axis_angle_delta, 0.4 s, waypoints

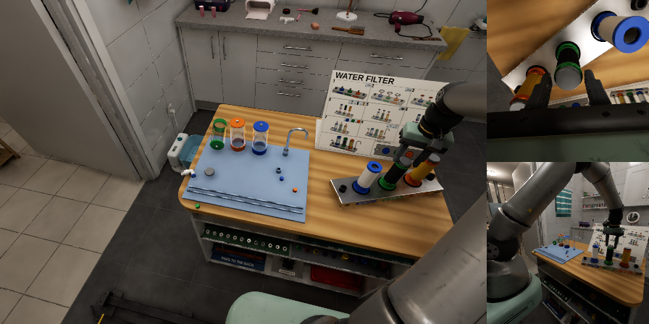R 576 -214 160, 0 0 -100, 17 98 0, 45. Base. Camera 8 167 713, 63 14 -77, 22 -98 0

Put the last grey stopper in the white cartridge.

position: -0.1 1.3 4.2
base: 0.0 0.0 0.0
